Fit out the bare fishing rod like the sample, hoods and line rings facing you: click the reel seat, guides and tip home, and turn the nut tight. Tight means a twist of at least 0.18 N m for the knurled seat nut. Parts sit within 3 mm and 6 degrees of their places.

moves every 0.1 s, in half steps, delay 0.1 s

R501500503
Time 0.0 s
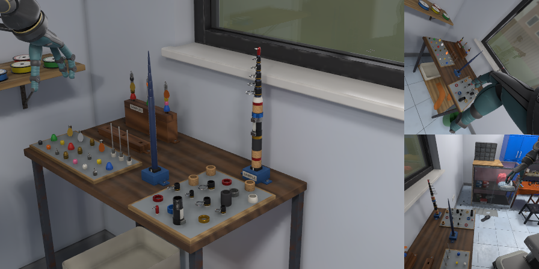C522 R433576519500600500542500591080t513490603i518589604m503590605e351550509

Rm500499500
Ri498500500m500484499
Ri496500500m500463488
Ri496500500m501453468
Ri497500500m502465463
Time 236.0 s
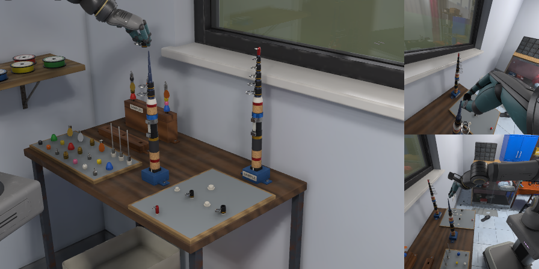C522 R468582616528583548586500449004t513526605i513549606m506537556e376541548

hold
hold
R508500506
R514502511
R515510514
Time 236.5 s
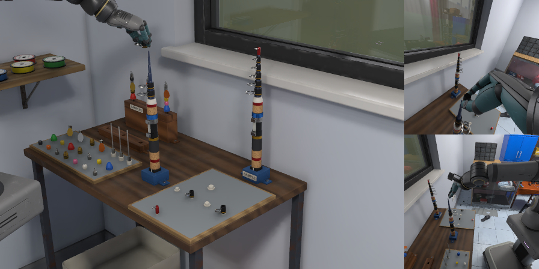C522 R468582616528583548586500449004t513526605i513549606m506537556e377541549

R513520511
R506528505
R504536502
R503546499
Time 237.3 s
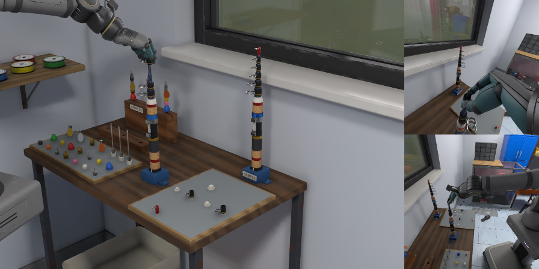C522 R470595618528583548586500449004t513526605i513549606m506537556e377545554

R500550500
R503540499
R503528499t501506499i501494499
R501516498t500502500i500498500
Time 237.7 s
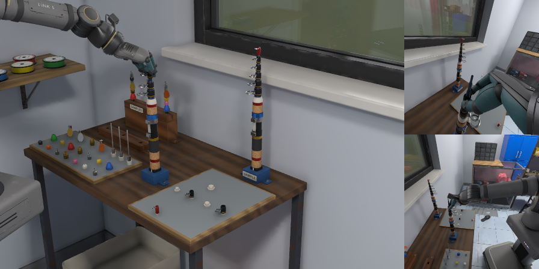C522 R470604618528583548586500450004t513526605i513550606m506537556e376548556

Rt500499500i500501500
Rt500499500
R502500501t500498499i500502499
Rt500498500i500503500
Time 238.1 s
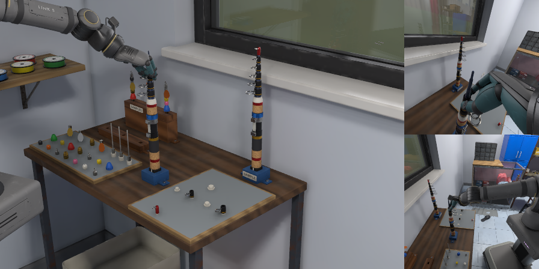C522 R470605618528583548586500450007t513524605i513551606m506537556e376548557

Rt500495500i499507500m500500501
Rt500497500i499505500m500500504
Rt500499500
Rt500501500m500500504
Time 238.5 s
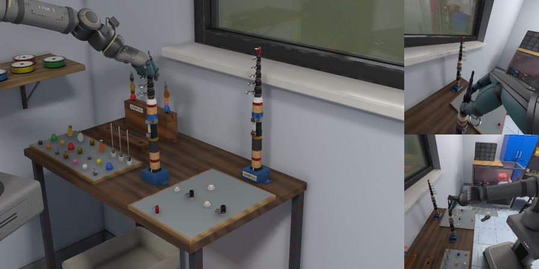C522 R470605618528583548586500449013t512521605i512557606m506536558e376548557

R499498497
R491496491t500501500
R484494483m500500502
R477492478
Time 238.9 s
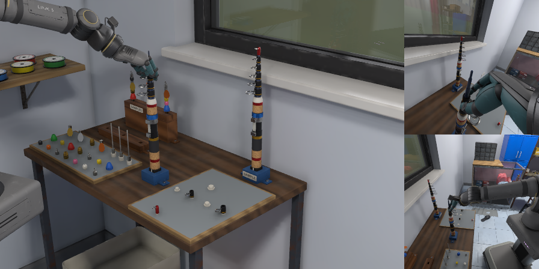C522 R469605618528583548586500450012t513522605i512557606m506536561e375548557

R478494481
R485496486
hold
hold
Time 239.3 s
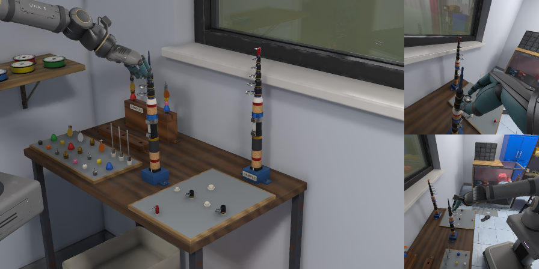C522 R466604615528583548586500450012t513522605i512557606m506536562e372546553

hold
R501488503496500500500
R501476507486500502500t500502500i500498500
R499470515470502503500
R498474521455504505500
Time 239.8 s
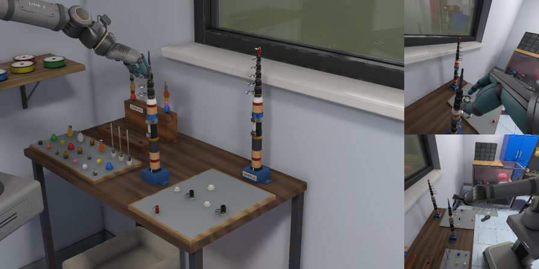C522 R466602615528584546586499449012t513522605i512557606m506536562e372546553

R499482526450504507500
R499492524452506508500
R499500520462504506500
R499506515471504504500
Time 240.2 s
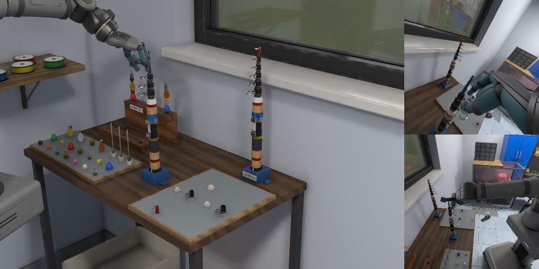C522 R465599617526594524585489449009t513524605i512555606m506536562e378551561

R500508509483502503500
R502512505490502502500
R503516504
R504518502
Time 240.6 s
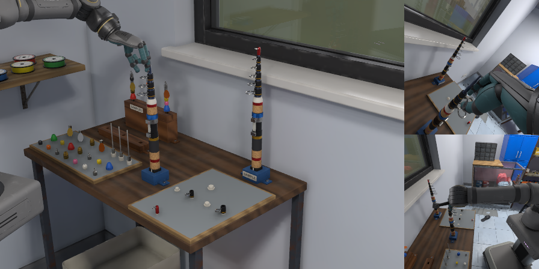C522 R465600619524597507585483450009t513524605i512555606m506536562e382557565

R504518502
R502522501
R504526502
R504530502i501500499
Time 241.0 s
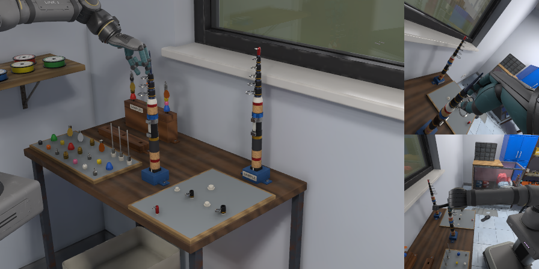C522 R465602620525597506584482449009t513524605i512555606m506536562e382558566

R504530502
hold
Ri500499501
hold
